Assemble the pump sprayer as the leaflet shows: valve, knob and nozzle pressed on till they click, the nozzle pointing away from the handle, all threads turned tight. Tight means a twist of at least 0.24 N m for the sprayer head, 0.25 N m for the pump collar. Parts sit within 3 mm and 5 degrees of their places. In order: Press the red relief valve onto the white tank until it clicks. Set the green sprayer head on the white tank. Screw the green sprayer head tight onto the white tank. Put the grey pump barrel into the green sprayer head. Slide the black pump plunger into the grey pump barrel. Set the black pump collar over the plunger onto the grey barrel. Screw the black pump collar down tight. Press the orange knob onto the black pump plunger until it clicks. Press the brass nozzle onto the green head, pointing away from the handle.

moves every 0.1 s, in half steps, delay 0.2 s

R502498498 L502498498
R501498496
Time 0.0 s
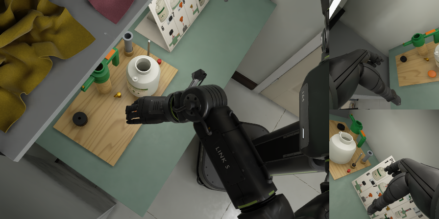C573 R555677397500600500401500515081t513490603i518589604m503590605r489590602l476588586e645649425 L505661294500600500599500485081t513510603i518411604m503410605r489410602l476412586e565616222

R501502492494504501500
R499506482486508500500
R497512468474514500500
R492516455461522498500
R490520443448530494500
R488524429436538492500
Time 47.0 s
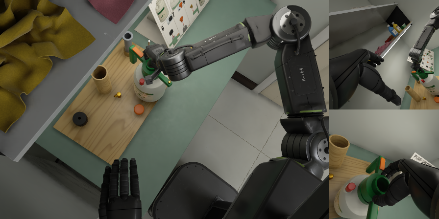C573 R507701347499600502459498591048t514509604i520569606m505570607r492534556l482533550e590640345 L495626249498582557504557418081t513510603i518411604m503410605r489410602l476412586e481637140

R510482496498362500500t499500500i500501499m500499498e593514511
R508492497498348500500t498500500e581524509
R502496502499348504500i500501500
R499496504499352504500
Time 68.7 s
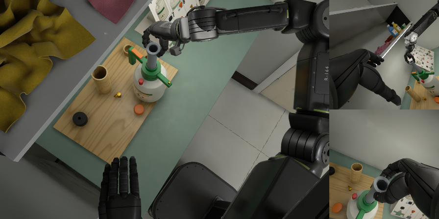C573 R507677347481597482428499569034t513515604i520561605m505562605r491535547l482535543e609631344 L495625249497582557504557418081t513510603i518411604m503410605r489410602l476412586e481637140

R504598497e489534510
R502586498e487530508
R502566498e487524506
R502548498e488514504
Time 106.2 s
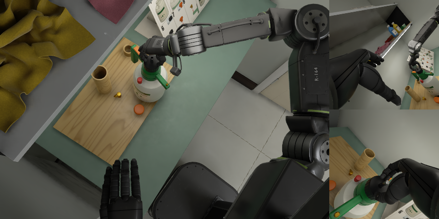C573 R507694346499600500419499559032t513517604i520561604m505563604r492534555l482533550e600638346 L496625248497582557504557418081t513510603i518411604m503410605r489410602l476412586e481637140

R501494504502582498500t502517496i499494500m500492499r500500497e426436468
R503488506t503512498i499496500m500497500l500500498
R503488506t503506499i499498500m500503501r500500498
Rt502498501i500502501m500505502r500500498l500500498
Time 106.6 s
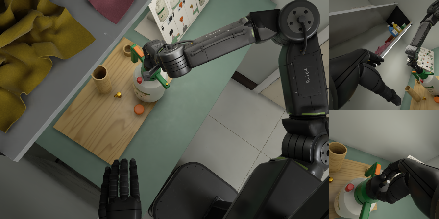C573 R507694346499600501462498592019t511525603i519558604m505556603r492534553l482533548e588630342 L495626249497582557504557418081t513510603i518411604m503410605r489410602l476412586e481637140

Rt500492502i501504501r500500499l501500500
Rt500489502i501505501m500504501r500500504l500499503
Rt500492501
Rt500497500l500500502
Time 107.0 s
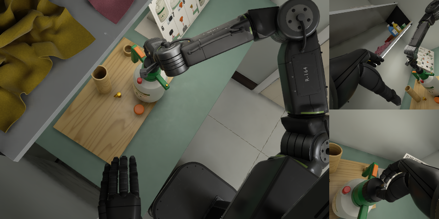C573 R507693347500600501464499593029t512519604i520561605m505561605r492534552l483533547e588628341 L495625249497582557504557418081t513510603i518411604m503410605r489410602l476412586e481637140

R502500502l500500501
R504500499500488500500
R506500497498452500500e540506510
R505500495498414500500
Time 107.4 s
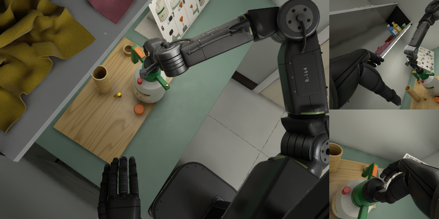C573 R507693347500600501464499593034t513516604i520563606m505562605r492534555l482533550e588628341 L495625249497582557504557418081t513510603i518411604m503410605r489410602l476412586e481637140

R505500495498384500500e589546526
R506498497498372502500
R504498501498366502500
R503498504499366504500
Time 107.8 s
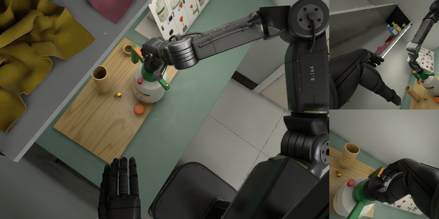C573 R507693346501600500427501569034t513516604i520563606m505562605r492534555l482532550e596630343 L495625249497582557504557418081t513510603i518411604m503410605r489410602l476412586e481637140

R501496504499366506500
R500496502499366506500
R500496502499366506500
R500496500497364505500e440544506
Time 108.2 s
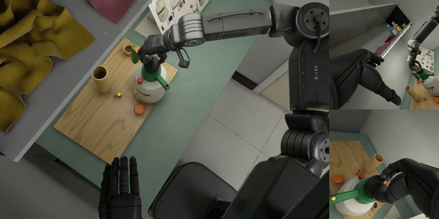C573 R508693346501600500400501495034t513516604i520563606m505562605r492534555l482532550e604641346 L495625249497582557504557418081t513510603i518411604m503410605r489410602l476412586e481637140

R500496498497364505500e415530500
R499502496497376505500
R499522496497412505500
R499536496498466502500
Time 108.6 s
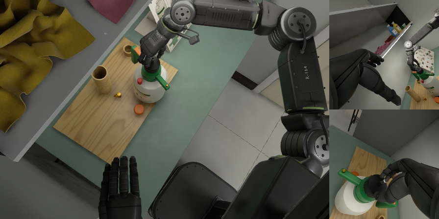C573 R508693347500600500423500437034t513516604i520563606m505562605r492534555l482532550e598646347 L495625249497582557504557418081t513510603i518411604m503410605r489410602l476412586e481637140

R502534498500538500500
R506532499501598496500i500501500
R505532503501632496500i500502501m500502501e588476504
R505532503500644498500t503501500e577456497
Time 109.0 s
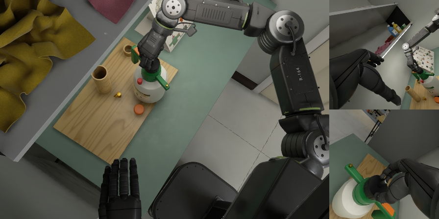C573 R507694346499600499427499432033t510515604i520560604m505561604r492534555l482532550e594648347 L496625248497582557504558418081t513510603i518411604m503410605r489410602l476412586e481637140

R505532503500644500500i500503502m500502502
R504532501498640500500t504502500i500504502m500503502e527464493
R504532501498642500500e495488497
R502532502500648498500i500505502m501503502e461496498
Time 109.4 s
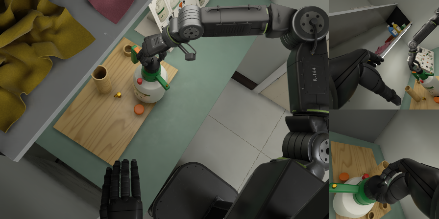C573 R507694346499600500400499502033t511515604i520561604m505561604r492534555l482532550e604640346 L496625248497582557504557418081t513510603i518411604m503410605r489410602l476412586e481637140

R500532502500656498500t504501501m501503503e426486494
R498532502500662498500e390470484
R498518502502634498500t503500501e395464479
R499498504502586498500i500505502e428466480
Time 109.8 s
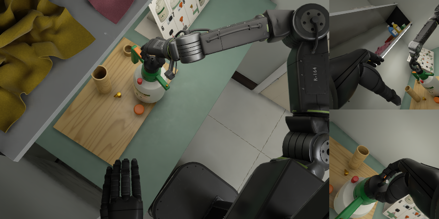C573 R508694346498600500424499565033t512517604i520561605m505562604r492534555l482532550e601639346 L496625248497582557504557418081t513510603i518411604m503410605r489410602l476412586e481637140

R499490504499512496500
R499490506498438498500t503500500
R503494504498384498500e586520516
R508496499498354500500t499499499i500498499
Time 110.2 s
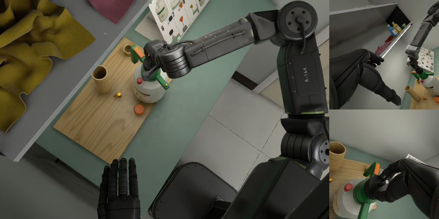C573 R507694346500600501452500587035t515517605i520566607m505562606r492534555l482532550e592634344 L494626249498582557504557418081t513510603i518411604m503410605r489410602l476412586e481637141

R508496497500346502500t498499500i500497499m500504501
R502496500499346506500i500497499m500501500
R498494502499350506500t498500500m500498499
R499496504497350507500
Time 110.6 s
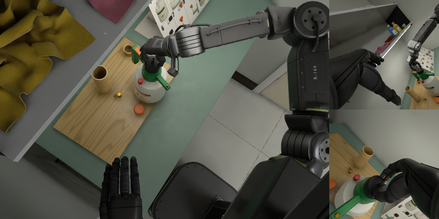C573 R508694346502600500407502537036t514516605i520564606m506565607r492534555l482532550e602637346 L496625249497582557504557418081t513510603i518411604m503410605r489410602l476412586e481637140

R498496502497348507500m500497499
R500496498495342507500m500498499e411538501
R499502496495358507500
R499522494495400505500
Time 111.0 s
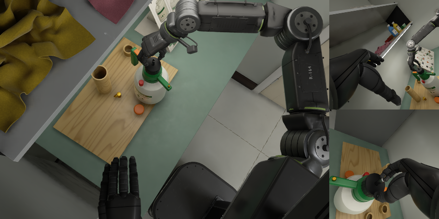C573 R508694347502600501414502448034t512516605i520563606m506563606r492534555l482532550e599646347 L495625249497582557504557418081t513510603i518411604m503410605r489410602l476412586e481637140

R499536494497464505500
R502534498500542500500
R506532501502602498500m500503501
R507532503501634496500i500504501e588474504
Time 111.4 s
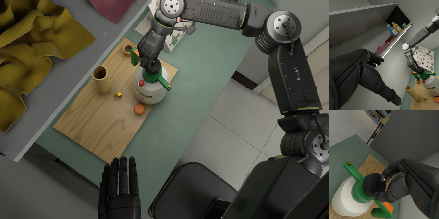C573 R507694346498600498437497423032t512516605i520560604m505560604r492534555l482532550e591649347 L495625248497582557504557418081t513510603i518411604m503410605r489410602l476412586e481637140

R505532503502646498500t502501500m500504502e575458498
R503532504500644500500i501506502m500505502e547448492
R500530500500642500500t503501500e521466494
R500530500498646500500i501507503m500507503
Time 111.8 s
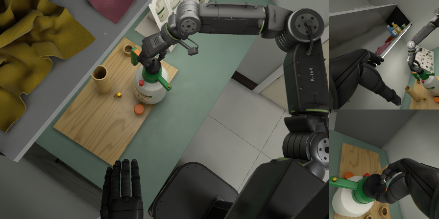C573 R508695346499600500401499485031t511515605i520558603m505559603r492534555l482532550e604643347 L496625248497582557504557418081t513510603i518411604m503410605r489410602l476412586e481637140

R498530500500652500500t503502500i500508503
R496530503500660500500t504502500i501510504m499508504e415474490
R494530503502660500500t504503500i501512504m500509504e385452477
R495514505502624500500i501514503e395438469
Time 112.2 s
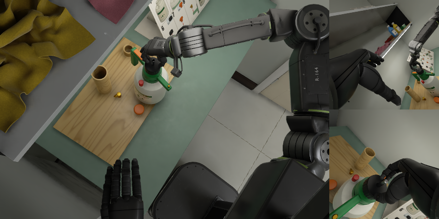C573 R508695346499600500414499551031t511515604i519557604m505560604r492534555l482532550e603640346 L496625248497582557504557418081t513510603i518411604m503410605r489410602l476412586e481637140

R495496507502578498500t504502500i501515502m500509503e430436469
R497492509i502516502
R499494508t503499500i502513500
Ri500498499
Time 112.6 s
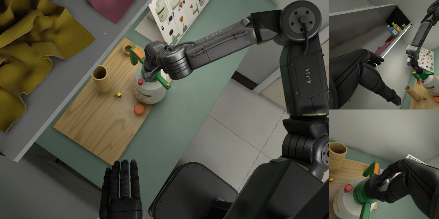C573 R507694346499600501462498593036t514518604i520569607m505565606r492534555l482532550e588630342 L495626248497582557504557418081t513510603i518411604m503410605r489410602l476412586e481637140

R506496499i499493499m500503501
Rt499500500i499492499m500496499
Ri500495499m500494498
Rt498499500
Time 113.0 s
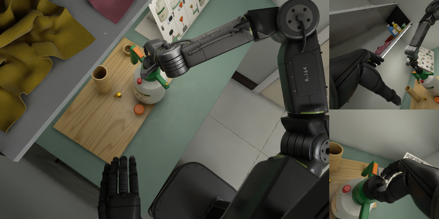C573 R507693346499600501464499593039t516517604i520567606m505569608r492534555l482532550e588629341 L495625249497582557504557418081t513510603i518411604m503410605r489410602l476412586e481637140

Rt498499500i500499500
R503500495500472500500
R506500487500426500500t499500500
R506498485500386500500m500499500
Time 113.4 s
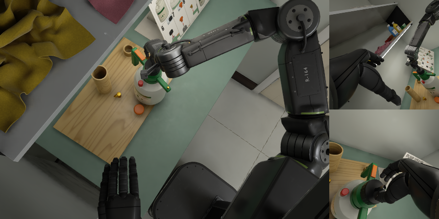C573 R507693346500600501462499592035t513516604i520563606m505563606r492534555l482532550e588628341 L495625249497582557504557418081t513510603i518411604m503410605r489410602l476412586e481637140

R506498489500360500500
R507498495500352500500
R504498499498352502500
R500496502499352504500e529564515
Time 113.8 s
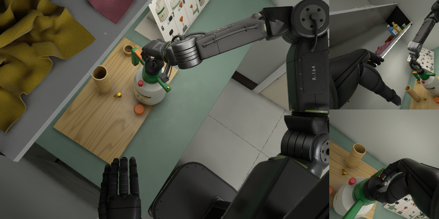C573 R508694344501600500419501558034t513516604i520563606m505563606r492534555l482532550e598632344 L495625249497582557504557418081t513510603i518411604m503410605r489410602l476412586e481637140

R498496502497352507500
R498496502497350507500
R500496500495348507500
R500506498495370507500
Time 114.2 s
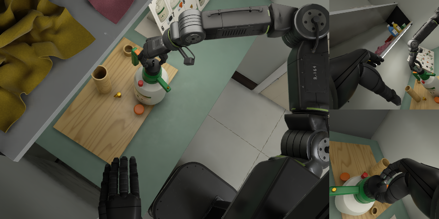C573 R508694345502600501404502473034t513516604i520563606m505562606r492534555l482532550e603643347 L495625249497582557504557418081t513510603i518411604m503410605r489410602l476412586e481637140

R499526496495414505500
R499536496496480503500
R501534496500548500500e531496501
R506532499502598498500
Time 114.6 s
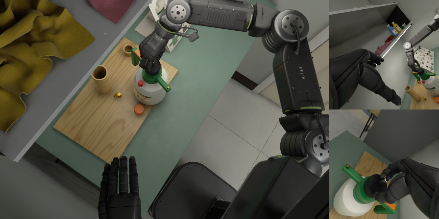C573 R508694345499600499431499427033t513516604i520562605m505561605r492534555l482532550e595649347 L495625249497582557504557418081t513510603i518411604m503410605r489410602l476412586e481637140

R504532501502626498500m501504501
R505532503500636498500
R504532501498640498500t503501501i500504502m501504502
R502532500498640498500m501505502
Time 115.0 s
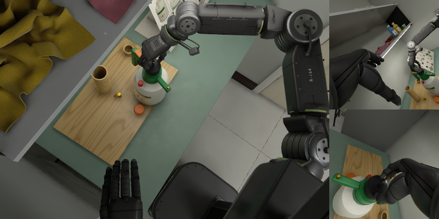C573 R508695344498600501405499467032t511515604i520560604m505560604r492534555l482532550e601646347 L496625248497582557504557418081t513510603i518411604m503410605r489410602l476412586e481638140

R502532500500640498500i499505502
R500520500500620500500t504500500
R498500502502580500500t505500500m500505502
R496490503500518498500i500505502e489484498
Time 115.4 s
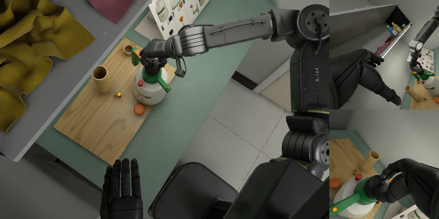C573 R509695344498600500412498547032t510517605i520561605m505562604r492534555l482532550e603638346 L496625248497582557504557418081t513510603i518411604m503410605r489410602l476412586e481638141

R498490502499452496500t505499500m500505502e518496501
R500492502499404496500t502499500
R506496499500376500500t498499500m500502501
R504496499498364502500m500501501
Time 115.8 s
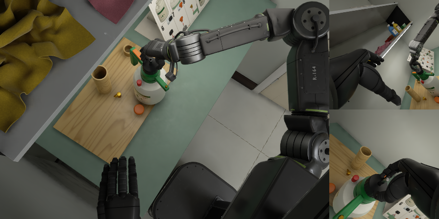C573 R508694344500600500412500547036t516516605i520565606m505565606r492534555l482532550e602637346 L494626249498582557504557418081t513510603i518411604m503410605r489410602l476412586e481637140

R500494502499360504500i500497499m500498499
R498494500497360505500m500497499
R498496498497358505500t499500500m500497499e428542504
R499508496495380505500
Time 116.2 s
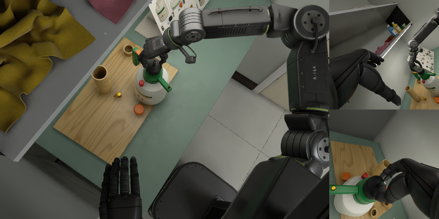C573 R509694345502600501402502478036t513516605i520564606m505565606r492534555l482532550e604642347 L495625249497582557504557418081t513510603i518411604m503410605r489410602l476412586e481637140

R499526496497420505500
R501536496498482502500
R504532497500550500500e535500502
R506530499500598498500t500501500e563482502
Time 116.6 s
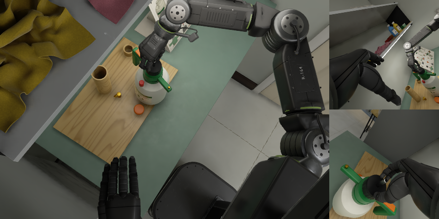C573 R508695344499600499432498427034t513515605i520562605m505561604r492534555l482532550e594649347 L495625249497582557504557418081t513510603i518411604m503410605r489410602l476412586e481637140

R504530501500626498500m500502502e564462497
R504530501498636500500t504502500
R504530499498636500500m501503503e529464493
R504530499498636502500t505503500e505478495
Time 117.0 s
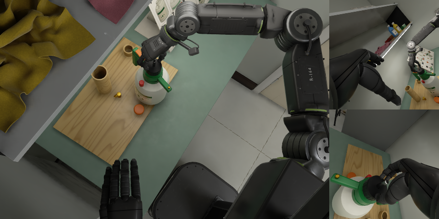C573 R508695344500600501403500476034t509514604i520561605m505561603r492534555l482532550e603643347 L496625248497582557504557418081t513510603i518411604m503410605r489410602l476412586e481637140

R502530498498638502500t506503501m501504504
R500520498498622502500t507503501i501503500
R498500498498584502500t508503501
R498488498t509503501i500502501m501504505
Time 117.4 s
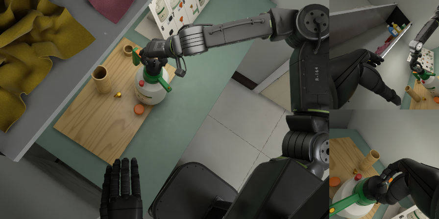C573 R509695345499600501408499538034t508515604i520562605m505562603r492534555l482532550e604640346 L496625249497582557504557418081t513510603i518411604m503410605r489410602l476412586e481637140

R498488498t509503501
Rt506503500i499499500m500505503
Rt500501500
Rt496498500m499503500
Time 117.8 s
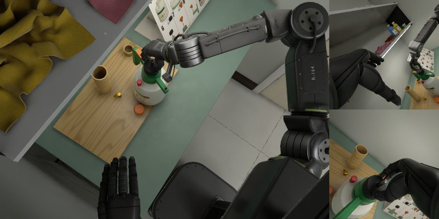C573 R508694345499600501421499562033t518518605i520564606m506563608r492534555l482532550e601638346 L495626249498582557504557418081t513510603i518411604m503410605r489410602l476412586e481637140

Rt495498500i500499500m499499498
Rm500497497
R501498496500482500500m500497498
R503500491500442500500e525506502
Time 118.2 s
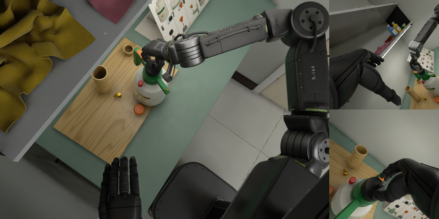C573 R508694344499600501422499562034t514517605i520563605m505565607r492534555l482532550e601638346 L495625249497582557504557418081t513510603i518411604m503410605r489410602l476412586e481637140

R506500489500402500500
R507498491500376500500
R505498495500364502500
R500496500499360504500
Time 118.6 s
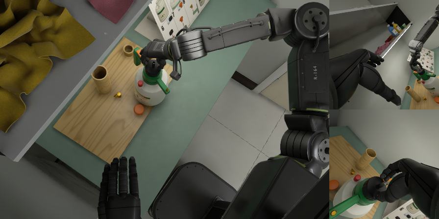C573 R509694343501600500404501526033t513517605i520562605m505563605r492534555l482532550e605639346 L495625249497582557504557418081t513510603i518411604m503410605r489410602l476412586e481637140

R498496502497360505500
R498496500497358505500
R499496496497376505500e425530500
R499496494497416505500
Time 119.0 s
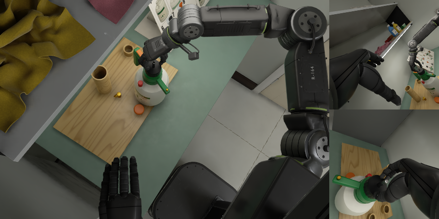C573 R509694343501600501407501462033t513517605i520562605m505563605r492534555l482532550e604644347 L495625249497582557504557418081t513510603i518411604m503410605r489410602l476412586e481637140

hold
hold
hold
hold
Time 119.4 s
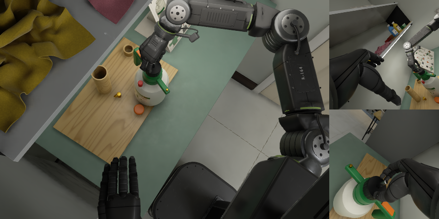C573 R508694343499600499433499425033t513517605i520562605m505563605r492534555l482532550e595648347 L495625249497582557504557418081t513510603i518411604m503410605r489410602l476412586e481637140

R502500500
R502508500
R502522500
R504532499
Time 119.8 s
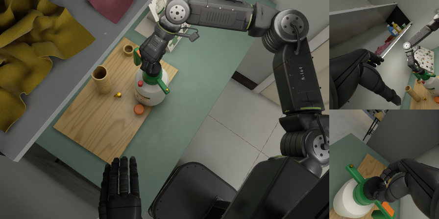C573 R508694343499600499434499425033t513517605i520562605m505563605r492534555l482532550e594648347 L495625249497582557504557418081t513510603i518411604m503410605r489410602l476412586e481637140

R504536499
R504540499500506498500
R502540502500522498500t500501499
R503540504499536496500i501501500
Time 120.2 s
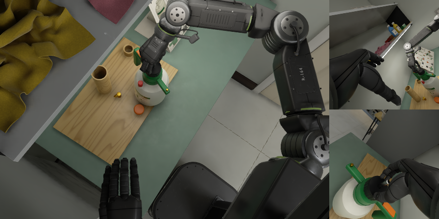C573 R508695343498600500434498425034t512515605i519562605m505562604r492534555l482532550e594649347 L495625248497582557504557418081t513510603i518411604m503410605r489410602l476412586e481637140

R503538506498548498500m501502502
R503538506498552498500i501503501e537498502
R505538505498554498500t504504501e533490501
R505538503497554496500t504504501i500504501m500503503e528486499
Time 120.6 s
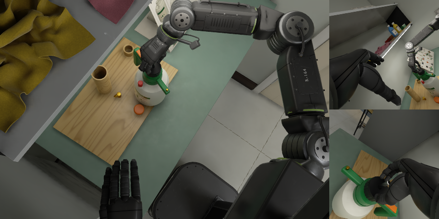C573 R508695342497600500421498439035t510514604i520561604m505561603r492534555l482532550e597649347 L496625248497582557504558418081t513510603i518411604m503410605r489410602l476412586e481637140

R505538503497554496500t505505501e526492500
R503538504497552496500i500504501m500503504e520490499
R503538504497552496500
R503538504497552496500t506504501
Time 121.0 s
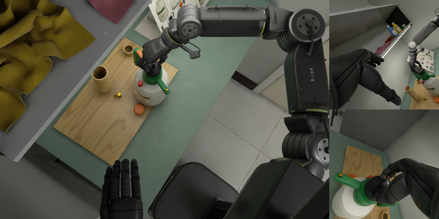C573 R508695343497600500407498464035t510515604i520562605m505563604r492534555l482532550e603646347 L496625248497582557504558418081t513510603i518411604m503410605r489410602l476412586e481637140

R502538502497554496500i501503501
R502538502497554496500
R502540502497554496500m500502504
R502540502497554496500
